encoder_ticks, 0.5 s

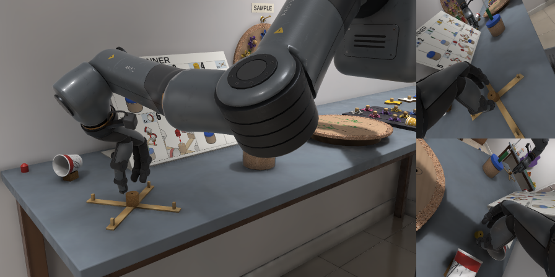R joints 53 41 -53 69 100 -75 -96, 614 -152 45, 19 3 -98, -47 88 -7, 35, tips 17 21 123, 26 72 124, 6 72 124, -13 40 67. L joints -32 49 24 117 88 -75 -62, 342 441 57, 1 0 -100, -57 82 -1, 40, tips 16 -19 123, 26 -75 125, 6 -75 124, -13 -40 67. Torso joints 669. Base. Camera -357 727 360, 80 -54 -28, -56 -83 -1
2649,2515,1445,2838,3181,1197,961,35,17,21,123,26,72,124,6,72,124,-13,40,67,1684,2605,2322,3374,3051,1197,1345,40,16,-19,123,26,-75,125,6,-75,124,-13,-40,67,669,0,0,2048

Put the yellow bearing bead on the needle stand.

2677,2471,1443,2750,3191,1129,819,35,17,21,123,26,73,124,6,73,124,-13,40,66,1684,2605,2322,3374,3051,1197,1345,40,16,-18,123,26,-75,125,6,-75,124,-13,-40,67,669,0,0,2048
